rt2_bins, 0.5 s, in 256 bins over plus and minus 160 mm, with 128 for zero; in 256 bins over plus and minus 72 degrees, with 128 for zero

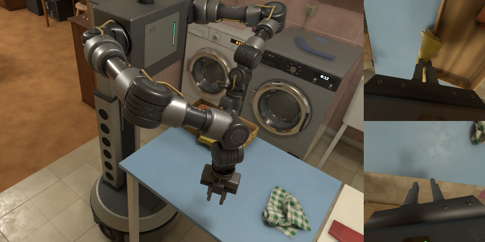R 588 -303 123, 0 0 -100, 96 26 0, 30. L 434 40 142, -3 -28 -96, 9 95 -28, 8. Base. Camera 769 -894 903, -39 68 -62, 83 55 9

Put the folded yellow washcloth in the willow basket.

0 129 129 128 129 128 124 185 133 177 97 129 128 128 243 128 128 128
